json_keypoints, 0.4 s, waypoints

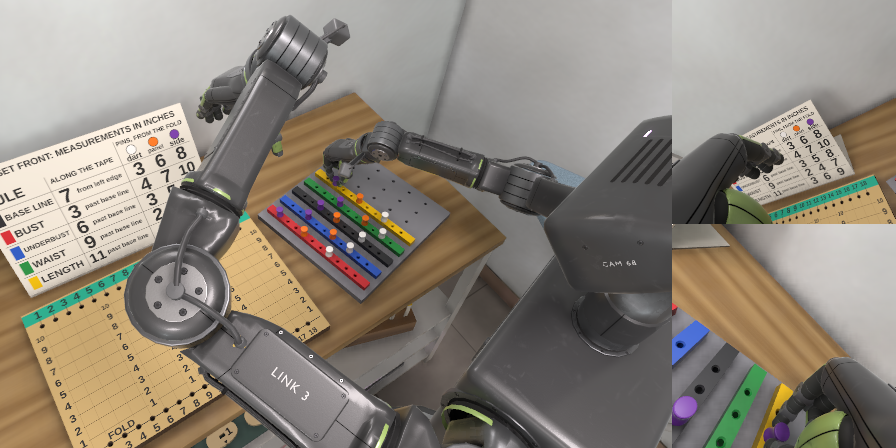R 599 -285 44, 1 0 -100, 100 -1 1, 1, tips 16 35 124, 17 58 125, 7 46 62, -10 43 56, -22 42 51. L 555 3 430, 0 0 -100, -100 0 0, 96, tips 15 12 123, 21 -106 124, 4 -106 125, -13 -107 122, -28 -104 102. Base. Camera 98 374 988, 35 -48 -81, -74 -67 7
{"right": {"points": [598.5, -284.6, 163.9, 588.7, -284.7, 43.8, 610.0, -285.0, 43.9], "thumb": [16.1, 35.3, 123.7], "index": [17.2, 57.6, 125.0], "middle": [6.5, 45.6, 62.5], "ring": [-10.1, 43.4, 55.6], "little": [-22.0, 41.5, 50.8]}, "left": {"points": [554.9, 2.8, 550.4, 496.7, 3.0, 430.4, 612.7, 3.0, 430.3], "thumb": [15.0, 12.0, 123.1], "index": [21.1, -105.6, 124.2], "middle": [3.9, -106.2, 125.3], "ring": [-12.6, -106.9, 121.5], "little": [-28.2, -104.4, 102.2]}, "base": [0.0, 0.0, 0.000]}

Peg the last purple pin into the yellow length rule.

{"right": {"points": [598.8, -285.1, 162.9, 586.9, -285.2, 42.9, 611.6, -285.6, 42.9], "thumb": [15.9, 31.6, 124.0], "index": [16.8, 60.6, 125.1], "middle": [6.5, 45.6, 62.4], "ring": [-10.2, 43.6, 55.5], "little": [-21.4, 41.1, 51.2]}, "left": {"points": [555.9, 2.5, 549.8, 497.5, 2.8, 429.9, 613.5, 2.8, 429.7]}}
